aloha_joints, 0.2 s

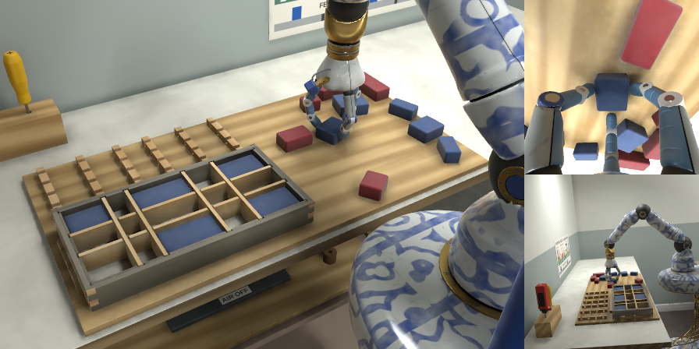R joints -10 42 -28 99 26 46 -19, 537 -90 841, 0 0 -100, 98 -21 0, 56, tips 0 -35 147, 31 18 147, -31 18 146. Torso joints 506. Base. Camera -208 515 1427, 69 -40 -60, -50 -87 0
[-0.180, 0.738, -0.497, 1.721, 0.460, 0.798, -0.325, 0.39, 0.000, -0.035, 0.147, 0.031, 0.018, 0.147, -0.031, 0.018, 0.146, 0.506, 0.000, 0.000, 0.000]

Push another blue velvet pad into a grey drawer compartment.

[-0.179, 0.741, -0.495, 1.723, 0.462, 0.793, -0.326, 0.30, 0.000, -0.028, 0.144, 0.022, 0.013, 0.144, -0.023, 0.013, 0.143, 0.506, 0.000, 0.000, 0.000]
